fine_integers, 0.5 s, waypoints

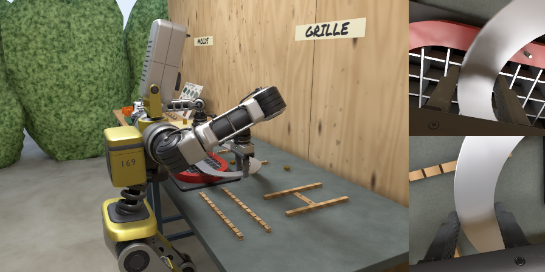R 367 -31 94, 0 -1 -100, 1 100 -1, 45. L 368 401 93, 1 -1 -100, 0 -100 1, 45. Base. Camera -191 -1062 569, 35 90 -27, 93 -37 -4
36713,-3147,9363,82,31407,-125,4504,36792,40121,9314,31361,36,83,4503,0,0,0

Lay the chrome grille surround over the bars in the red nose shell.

31240,7806,9355,-26,31402,4,3505,31360,51113,9395,31402,45,3,3489,-7,2,0
